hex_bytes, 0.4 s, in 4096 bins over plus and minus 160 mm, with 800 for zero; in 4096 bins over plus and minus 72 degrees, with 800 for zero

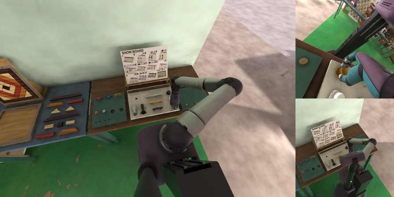R 239 821 399, 1 100 0, 1 0 -100, 25, tips 15 25 125, 23 63 125, 6 66 125, -10 43 56, -22 42 51. Base. Head -12 60. Camera 1750, 0 87 50, 100 0 0

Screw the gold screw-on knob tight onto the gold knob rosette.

7FF80380A8068029FEE53800800800800800800800800800800800800800800800800800800800800
